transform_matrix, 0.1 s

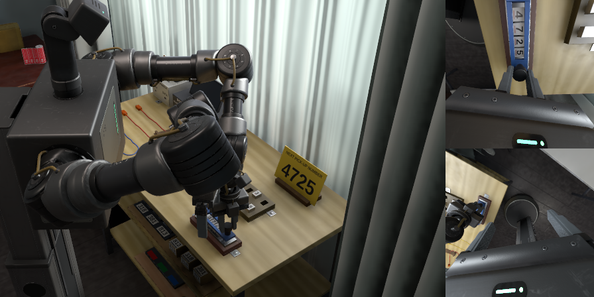R 371 -168 331, 0 0 -100, -25 -97 0, 110. L 425 44 84, 0 0 -100, 94 34 0, 27. Base. Camera 374 -1055 1164, 3 81 -59, 100 -3 0
right matrix: 0.969 -0.249 0.000 0.371 -0.249 -0.969 0.003 -0.168 0.000 -0.003 -1.000 0.331; gripper: 0.110
left matrix: -0.339 0.941 0.001 0.425 0.941 0.339 0.000 0.044 0.000 0.001 -1.000 0.084; gripper: 0.027
base: 0.000 0.000 0.000

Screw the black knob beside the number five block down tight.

right matrix: 0.968 -0.249 0.001 0.371 -0.249 -0.968 0.004 -0.168 0.000 -0.004 -1.000 0.332
left matrix: 0.178 0.984 0.001 0.425 0.984 -0.178 0.000 0.044 0.000 0.001 -1.000 0.085; gripper: 0.023
